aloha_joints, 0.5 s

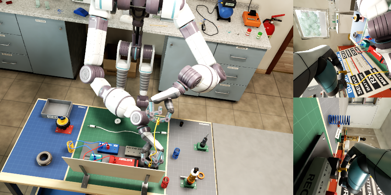R joints 50 5 -55 76 -7 -33 -22, 840 186 67, 86 -15 -49, 25 96 13, 0, tips 21 44 132, 28 70 136, 9 56 78. L joints 52 39 -23 110 64 -63 -71, 772 184 350, 82 0 -58, 0 100 -1, 1, tips 25 -42 133, 27 -69 136, 9 -56 80. Torso joints 548. Base. Camera 1475 115 1293, -67 0 -74, -10 99 10
[0.903, 0.684, -0.401, 1.915, 1.114, -1.097, -1.243, 0.00, 0.025, -0.042, 0.133, 0.027, -0.069, 0.136, 0.009, -0.056, 0.080, 0.875, 0.090, -0.953, 1.334, -0.124, -0.578, -0.384, 0.00, 0.021, 0.044, 0.132, 0.028, 0.070, 0.136, 0.009, 0.056, 0.078, 0.548, 0.000, 0.000, 0.000]

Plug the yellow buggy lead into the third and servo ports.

[0.904, 0.684, -0.401, 1.915, 1.114, -1.097, -1.243, 0.00, 0.025, -0.045, 0.132, 0.028, -0.065, 0.134, 0.009, -0.056, 0.080, 0.873, 0.088, -0.954, 1.331, -0.130, -0.577, -0.384, 0.05, 0.021, 0.037, 0.132, 0.026, 0.077, 0.136, 0.009, 0.055, 0.081, 0.549, 0.000, 0.000, 0.000]
